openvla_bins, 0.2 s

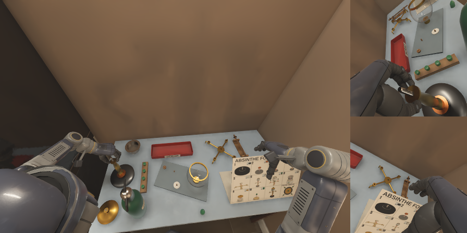R 352 181 518, 0 73 68, 11 -67 73, 96, tips 15 -12 123, 21 106 124, 4 106 125, -13 107 122, -28 104 102. L -359 252 745, 0 73 68, -95 20 -22, 27, tips 20 -25 124, 24 -68 125, 6 -66 125, -10 -43 56, -22 -42 51. Base. Head 18 43. Camera 907, 0 -73 -68

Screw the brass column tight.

128 128 128 128 128 128 255 128 128 128 128 128 128 128 128 128 128 128 128 128 128 128 128 128 128 128 173 170 32 127 128 128 128 128 128 128 128 128 128 128 128 128 128 128 128 128 128 128 128
